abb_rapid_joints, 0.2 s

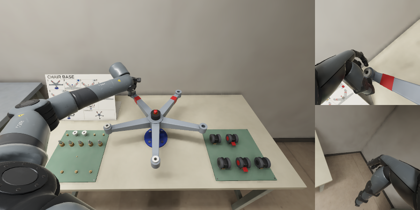R joints -2 69 22 108 50 -87 40, 498 -578 371, 0 -1 -100, 82 -57 0, 96, tips 17 -13 122, 29 106 123, 6 107 125, -18 107 121. L joints 41 64 -47 80 47 -54 49, 691 436 193, 0 0 -100, -95 -32 0, 22, tips 17 -20 108, 26 -72 109, 6 -44 75, -13 -40 66. Torso joints 682. Base. Head 23 43. Camera 126 32 716, 67 28 -68, 39 -92 0
T_ROB_R: MoveAbsJ [-2.0,69.4,22.1,107.9,49.6,-86.7,39.5], vmax, fine, tool0;
T_ROB_R: g_MoveTo 96.0;
T_ROB_R: Set_thumb [16.9,-12.7,121.9];
T_ROB_R: Set_index [29.1,106.0,123.5];
T_ROB_R: Set_middle [5.6,107.0,124.6];
T_ROB_R: Set_ring [-18.0,106.8,121.1];
T_ROB_L: MoveAbsJ [40.5,63.8,-46.5,79.7,46.9,-54.2,49.3], vmax, fine, tool0;
T_ROB_L: g_MoveTo 21.7;
T_ROB_L: Set_thumb [17.5,-19.8,107.6];
T_ROB_L: Set_index [26.3,-72.4,108.9];
T_ROB_L: Set_middle [5.6,-43.6,74.6];
T_ROB_L: Set_ring [-13.1,-39.9,66.0];
Set_torso [681.9];
Set_base [0.0,0.0,0.0];
Set_head [22.9,43.0];

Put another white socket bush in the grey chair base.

T_ROB_R: MoveAbsJ [-2.0,69.4,22.2,107.9,49.6,-86.7,39.5], vmax, fine, tool0;
T_ROB_L: MoveAbsJ [40.8,64.4,-46.1,80.5,47.5,-55.0,49.2], vmax, fine, tool0;
T_ROB_L: g_MoveTo 20.7;
T_ROB_L: Set_thumb [17.1,-20.7,107.8];
T_ROB_L: Set_index [26.4,-71.9,109.0];
T_ROB_L: Set_middle [5.6,-44.0,74.2];
T_ROB_L: Set_ring [-13.2,-40.4,65.8];
